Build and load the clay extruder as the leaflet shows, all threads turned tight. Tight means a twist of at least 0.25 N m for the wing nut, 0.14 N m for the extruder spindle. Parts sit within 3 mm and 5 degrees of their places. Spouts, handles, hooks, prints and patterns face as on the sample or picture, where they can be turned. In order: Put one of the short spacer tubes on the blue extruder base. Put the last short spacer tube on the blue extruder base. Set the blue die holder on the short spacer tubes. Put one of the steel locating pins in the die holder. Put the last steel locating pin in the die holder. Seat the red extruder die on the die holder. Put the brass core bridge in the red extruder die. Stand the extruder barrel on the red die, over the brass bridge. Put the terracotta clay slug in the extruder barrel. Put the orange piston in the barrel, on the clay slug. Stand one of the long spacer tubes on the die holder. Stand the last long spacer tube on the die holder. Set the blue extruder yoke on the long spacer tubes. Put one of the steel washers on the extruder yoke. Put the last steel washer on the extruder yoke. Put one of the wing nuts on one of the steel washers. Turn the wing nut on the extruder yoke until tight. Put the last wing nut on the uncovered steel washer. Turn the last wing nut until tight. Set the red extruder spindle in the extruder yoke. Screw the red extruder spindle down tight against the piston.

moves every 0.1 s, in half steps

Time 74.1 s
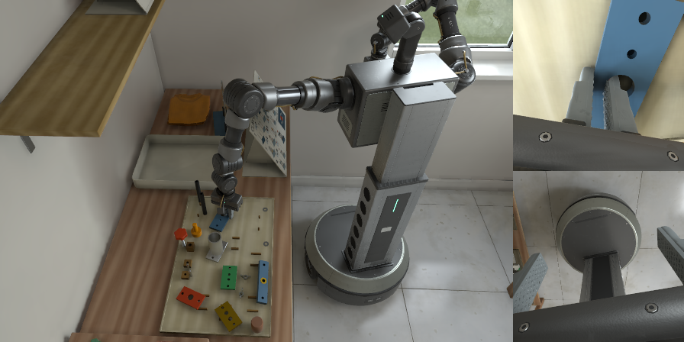C548 R629770635500600500598500520110e681671649 L465813475500600499407500538012e485686494

Le519500472
L500496500e521496472
L500484500
L500466504
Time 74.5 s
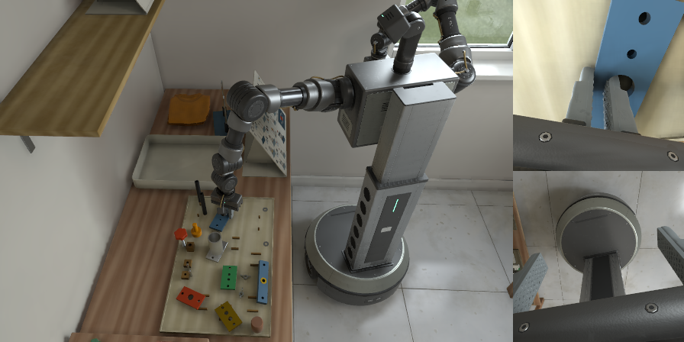C548 R629770635500600500598500520110e681671649 L465813475500600499407500538012e488684490

L501442514500498500500
L503422526500494500500
L504410545502492500500
L504408561502490500500
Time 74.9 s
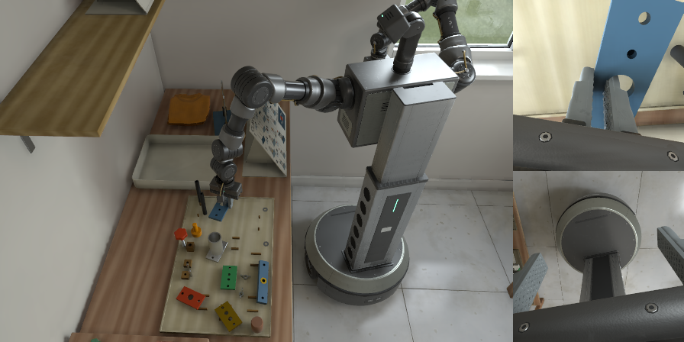C548 R629770635500600500598500520110e681671649 L466799480500600499406500535012e493672494

L505412575500490500500
L506420583500490500500
L505426591502490500500
L505432595502488500500
